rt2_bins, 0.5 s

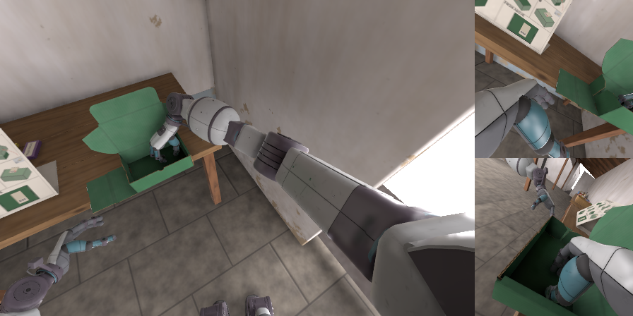R 672 216 24, 0 1 -100, -39 92 1, 34, tips 21 31 154, 29 85 154, 5 86 155. L 392 454 -15, 49 -72 -50, -70 -66 26, 100, tips 22 3 153, 30 -119 154, 6 -118 154. Base. Camera 116 -11 744, 57 -8 -82, -14 -99 0

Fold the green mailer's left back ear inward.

0 128 128 128 128 128 128 179 128 128 128 128 128 128 128 128 128 154 129 125 128 128 128 40 128 128 128 128 128 128 128 128 128 128 128 128
